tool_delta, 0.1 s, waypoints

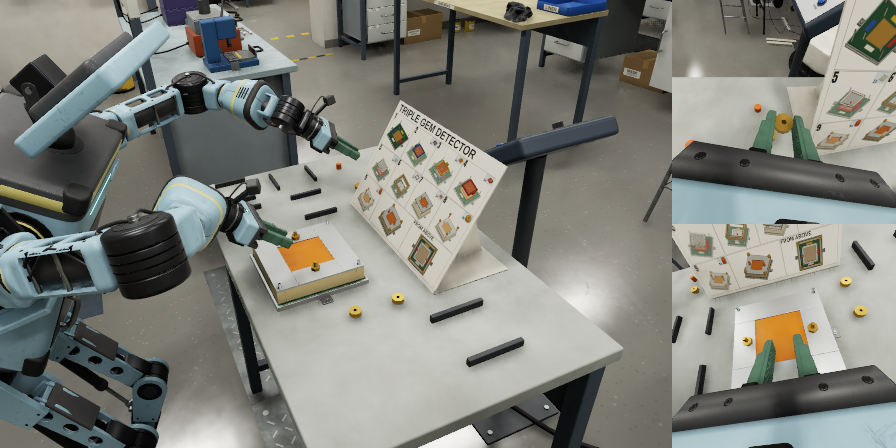R -144 636 936, 71 64 30, 39 0 -92, 26. L 16 627 1318, 79 60 7, 9 0 -100, 23. Base. Camera 749, -3 54 84, 100 5 0

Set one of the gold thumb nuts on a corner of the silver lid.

R500499501500500500500 L488547484490500507479 B500500500
